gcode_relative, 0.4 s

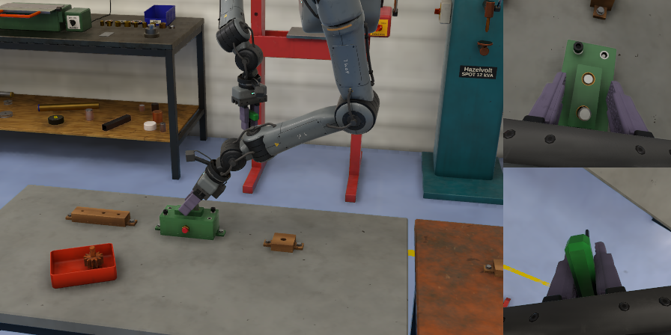R 225 -208 221, 0 0 -100, 85 52 0, 22. L 389 54 84, 62 -11 -77, -17 -99 0, 52. Base. Camera 165 1769 971, 3 -91 -41, -100 -3 0

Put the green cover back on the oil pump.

T1 G91 G1 X0.0 Y0.0 Z0.0 A0.0 B0.0 C0.0 S0.4
T2 G91 G1 X0.1 Y0.1 Z47.8
